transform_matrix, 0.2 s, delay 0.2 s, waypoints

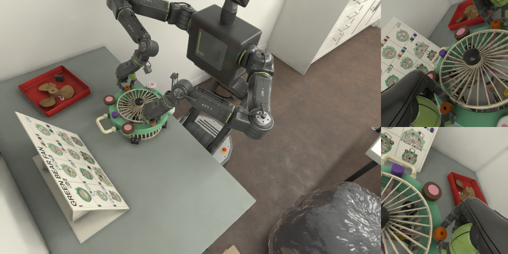R 445 -177 134, -1 -1 -100, 84 -54 0, 10, tips 10 29 124, 15 65 125, 7 44 71, -9 40 63, -21 39 57. L 490 47 136, 0 -1 -100, -76 65 0, 9, tips 18 -29 124, 16 -63 125, 6 -44 71, -10 -40 64, -21 -39 58. Base. Camera 921 536 962, -50 -35 -79, -68 72 12
right matrix: 0.541 0.841 -0.011 0.445 0.841 -0.541 -0.009 -0.177 -0.014 -0.005 -1.000 0.134; gripper: 0.010; thumb: 0.010 0.029 0.124; index: 0.015 0.065 0.125; middle: 0.007 0.044 0.071; ring: -0.009 0.040 0.063; little: -0.021 0.039 0.057
left matrix: -0.645 -0.764 -0.002 0.490 -0.764 0.645 -0.006 0.047 0.006 -0.002 -1.000 0.136; gripper: 0.009; thumb: 0.018 -0.029 0.124; index: 0.016 -0.063 0.125; middle: 0.006 -0.044 0.071; ring: -0.010 -0.040 0.064; little: -0.021 -0.039 0.058
base: 0.000 0.000 0.000

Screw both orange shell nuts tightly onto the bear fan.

right matrix: -0.163 0.986 -0.018 0.445 0.987 0.163 -0.007 -0.178 -0.004 -0.019 -1.000 0.134; thumb: 0.015 0.029 0.124; index: 0.015 0.064 0.125; middle: 0.007 0.044 0.075; ring: -0.009 0.040 0.066; little: -0.021 0.039 0.059
left matrix: 0.036 -0.999 -0.002 0.491 -0.999 -0.036 -0.007 0.047 0.007 0.002 -1.000 0.136; thumb: 0.015 -0.027 0.124; index: 0.015 -0.062 0.125; middle: 0.006 -0.043 0.074; ring: -0.010 -0.040 0.066; little: -0.021 -0.039 0.060
